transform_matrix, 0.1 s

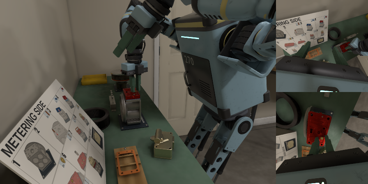R 403 36 1014, 0 1 -100, -90 -43 0, 19. L 471 275 1217, 55 -35 -76, -54 -84 0, 75. Base. Camera 535 779 1276, -18 -92 -35, -98 20 -3
right matrix: 0.430 -0.903 -0.002 0.403 -0.903 -0.430 0.006 0.036 -0.006 -0.001 -1.000 1.014; gripper: 0.019
left matrix: 0.638 -0.543 0.547 0.471 -0.414 -0.840 -0.351 0.275 0.650 -0.003 -0.760 1.217; gripper: 0.075
base: 0.000 0.000 0.000

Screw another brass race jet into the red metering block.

right matrix: 0.432 -0.902 -0.002 0.403 -0.902 -0.432 0.007 0.036 -0.007 -0.001 -1.000 1.023
left matrix: 0.638 -0.543 0.547 0.471 -0.414 -0.840 -0.351 0.275 0.649 -0.003 -0.760 1.217
